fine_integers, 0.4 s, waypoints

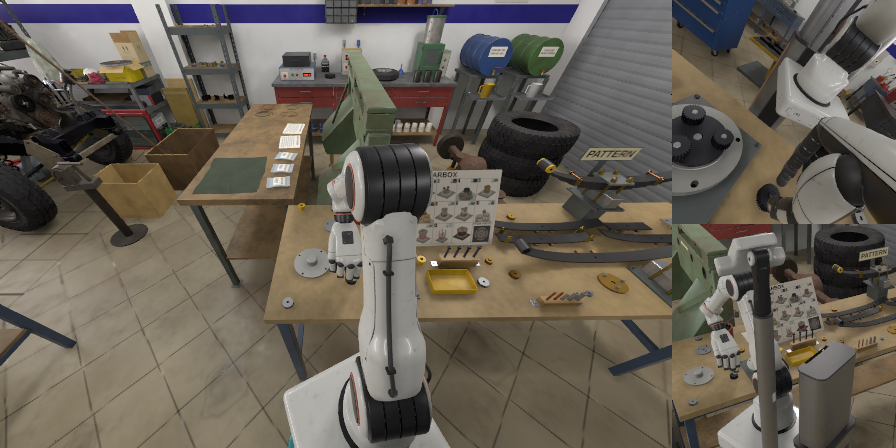R 415 -125 49, 0 0 -100, -94 35 0, 5, tips 21 48 177, 22 85 178, 9 62 106, -14 57 94, -30 56 85. Base. Camera 16 121 720, 66 -31 -69, -42 -91 0
41466,-12499,4893,-17934,25769,46,485,2112,4751,17670,2202,8540,17830,876,6192,10557,-1427,5700,9401,-3041,5557,8452,0,0,0

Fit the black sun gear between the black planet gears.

41381,-12680,3493,-17830,25800,20,560,2118,4627,17656,2203,8524,17803,861,6188,10581,-1437,5703,9423,-2973,5594,8424,15,21,2
